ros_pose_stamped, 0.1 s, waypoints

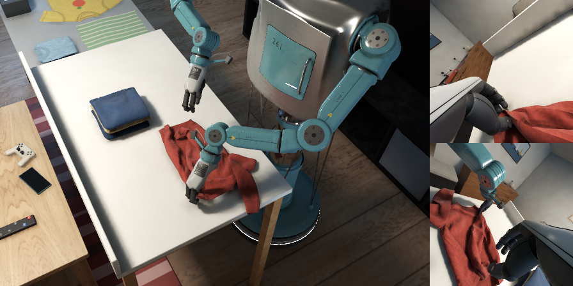R 366 -163 144, 8 4 -100, 91 39 9, 30, tips 15 24 124, 21 70 126, 4 69 125. L 543 56 23, 0 -1 -100, -94 -35 0, 20, tips 15 -29 124, 21 -64 126, 4 -64 125. Base. Camera 1027 643 1171, -45 -47 -76, -75 66 3
right_pose: {position: {x: 0.3664, y: -0.1632, z: 0.1440}, orientation: {x: 0.549, y: 0.835, z: 0.037, w: 0.023}}
right_gripper: {position: 0.0302}
right_thumb: {thumb_x: 0.0148, thumb_y: 0.0243, thumb_z: 0.1244}
right_index: {index_x: 0.0214, index_y: 0.0697, index_z: 0.1257}
right_middle: {middle_x: 0.0042, middle_y: 0.0693, middle_z: 0.1255}
left_pose: {position: {x: 0.5428, y: 0.0561, z: 0.0227}, orientation: {x: 0.822, y: -0.570, z: 0.002, w: 0.002}}
left_gripper: {position: 0.0201}
left_thumb: {thumb_x: 0.0151, thumb_y: -0.0293, thumb_z: 0.1245}
left_index: {index_x: 0.0211, index_y: -0.0643, index_z: 0.1256}
left_middle: {middle_x: 0.0037, middle_y: -0.0645, middle_z: 0.1254}
base: {forward: 0.0000, left: 0.0000, turn_left: 0.000}

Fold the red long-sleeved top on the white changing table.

right_pose: {position: {x: 0.3665, y: -0.1631, z: 0.1440}, orientation: {x: 0.555, y: 0.831, z: 0.039, w: 0.027}}
right_gripper: {position: 0.0306}
right_thumb: {thumb_x: 0.0149, thumb_y: 0.0244, thumb_z: 0.1245}
right_index: {index_x: 0.0214, index_y: 0.0690, index_z: 0.1257}
right_middle: {middle_x: 0.0042, middle_y: 0.0680, middle_z: 0.1254}
left_pose: {position: {x: 0.5424, y: 0.0579, z: 0.0470}, orientation: {x: 0.819, y: -0.574, z: 0.001, w: 0.001}}
left_gripper: {position: 0.0205}
left_thumb: {thumb_x: 0.0153, thumb_y: -0.0290, thumb_z: 0.1245}
left_index: {index_x: 0.0211, index_y: -0.0647, index_z: 0.1256}
left_middle: {middle_x: 0.0037, middle_y: -0.0646, middle_z: 0.1254}
base: {forward: 0.0001, left: 0.0002, turn_left: 0.000}
